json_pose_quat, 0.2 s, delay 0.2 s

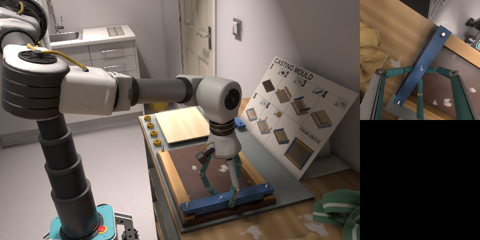R 485 -541 904, 5 -4 -100, -2 100 -4, 33, tips 0 -27 199, 17 11 199, -18 11 199. Base. Camera 236 -1099 1459, 21 86 -47, 96 -27 -6
{"arm": {"position": [0.485, -0.541, 0.904], "rotation": [0.027, -0.009, 0.999, -0.019], "gripper": 0.033, "thumb": [0.000, -0.027, 0.199], "index": [0.017, 0.011, 0.199], "middle": [-0.018, 0.011, 0.199]}, "base": [0.000, 0.000, 0.000]}

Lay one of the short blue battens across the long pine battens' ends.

{"arm": {"position": [0.485, -0.541, 0.893], "gripper": 0.019, "thumb": [0.000, -0.018, 0.197], "index": [0.016, 0.005, 0.198], "middle": [-0.018, 0.005, 0.198]}}
